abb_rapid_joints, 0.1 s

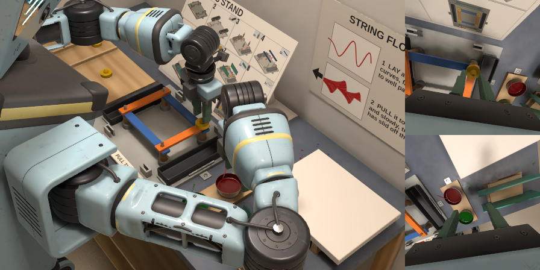R joints 113 71 -80 128 92 -95 76, 394 -317 148, 0 0 -100, -33 -94 0, 62. L joints 112 -5 -85 70 83 -93 66, 507 -93 110, 1 0 -100, -14 -99 0, 28. Torso joints 401. Base. Camera -193 -803 995, 51 51 -69, 71 -71 -1
T_ROB_R: MoveAbsJ [112.6,71.0,-80.2,128.0,92.0,-95.1,76.3], vmax, fine, tool0;
T_ROB_R: g_MoveTo 62.2;
T_ROB_L: MoveAbsJ [111.8,-4.7,-85.2,70.1,82.5,-92.8,66.4], vmax, fine, tool0;
T_ROB_L: g_MoveTo 27.7;
Set_torso [401.2];
Set_base [0.0,0.0,0.0];

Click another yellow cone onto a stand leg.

T_ROB_R: MoveAbsJ [112.6,70.8,-80.3,128.0,92.0,-95.1,76.5], vmax, fine, tool0;
T_ROB_L: MoveAbsJ [112.9,1.0,-83.2,78.3,83.8,-95.3,68.9], vmax, fine, tool0;
